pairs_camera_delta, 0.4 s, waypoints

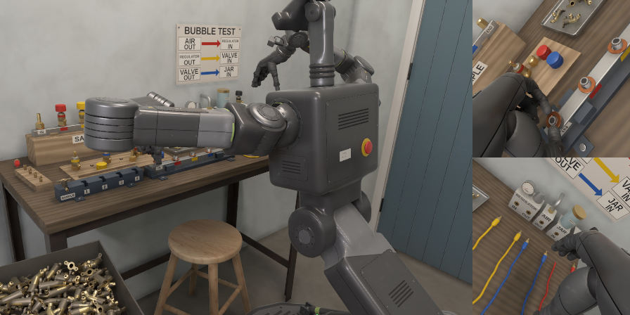R 110 -264 1438, -6 94 34, -69 -29 67, 96, tips 15 -12 123, 21 106 124, 4 106 125, -13 107 122, -28 104 102. L -246 17 1183, -5 94 34, 39 34 -86, 9, tips 18 -29 107, 18 -63 108, 6 -45 65, -10 -41 57, -22 -41 52. Base. Camera 479, 6 -94 -35

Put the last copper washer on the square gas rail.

R: position x=+0 y=+0 z=+0 rotation rx=+0.0 ry=+0.0 rz=+0.0 | L: position x=+0 y=+7 z=+1 grip=-2 thumb thumb_x=+0 thumb_y=-1 thumb_z=-1 index index_x=+0 index_y=+1 index_z=+0 middle middle_x=+0 middle_y=+0 middle_z=+0 ring ring_x=+0 ring_y=+0 ring_z=+0 little little_x=+1 little_y=+1 little_z=+1 | base forward=+0 left=+0 turn_left=+0.0
